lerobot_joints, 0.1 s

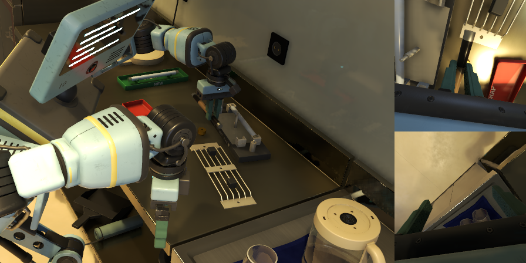R joints 24 129 34 110 131 -91 36, 424 -338 211, 0 0 -100, 0 100 0, 110. L joints 146 50 -99 93 -78 96 -24, 561 306 86, 1 0 -100, -92 -39 -1, 15. Torso joints 247. Base. Camera 415 -1079 881, 6 85 -53, 99 -1 11
{"right_j1.pos": 24.0, "right_j2.pos": 128.6, "right_j3.pos": 33.8, "right_j4.pos": 109.9, "right_j5.pos": 131.0, "right_j6.pos": -91.1, "right_j7.pos": 36.4, "right_grip.pos": 100, "left_j1.pos": 146.0, "left_j2.pos": 50.2, "left_j3.pos": -98.7, "left_j4.pos": 92.9, "left_j5.pos": -77.8, "left_j6.pos": 95.6, "left_j7.pos": -24.5, "left_grip.pos": 14, "t1.pos": 247.0, "forward.pos": 0.0, "left.pos": 0.0, "turn_left.pos": 0.0}

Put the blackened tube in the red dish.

{"right_j1.pos": 24.1, "right_j2.pos": 128.6, "right_j3.pos": 33.8, "right_j4.pos": 110.0, "right_j5.pos": 131.0, "right_j6.pos": -91.1, "right_j7.pos": 36.4, "right_grip.pos": 100, "left_j1.pos": 147.1, "left_j2.pos": 57.3, "left_j3.pos": -99.0, "left_j4.pos": 105.3, "left_j5.pos": -77.0, "left_j6.pos": 95.4, "left_j7.pos": -15.1, "left_grip.pos": 12, "t1.pos": 246.6, "forward.pos": 0.0, "left.pos": -0.1, "turn_left.pos": 0.0}
